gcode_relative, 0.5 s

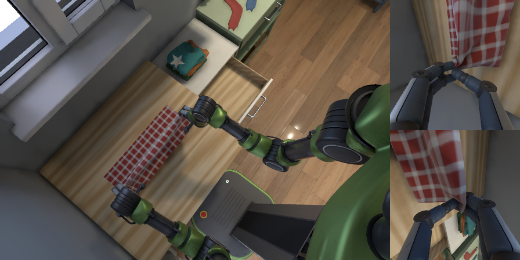R 533 -153 890, 66 1 -75, 75 -1 66, 0, tips 0 -2 141, 12 6 145, -12 5 144. L 534 270 890, 65 1 -76, -75 17 -64, 0, tips 0 2 140, 12 -9 145, -12 -2 143. Base. Camera 285 133 1918, 15 -24 -96, -79 -61 3

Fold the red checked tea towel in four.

T1 G91 G1 X31.6 Y-0.2 Z-16.6 A0.0 B3.3 C0.0 S0.0
T2 G91 G1 X31.4 Y0.2 Z-17.1 A0.1 B3.4 C0.0 S0.0
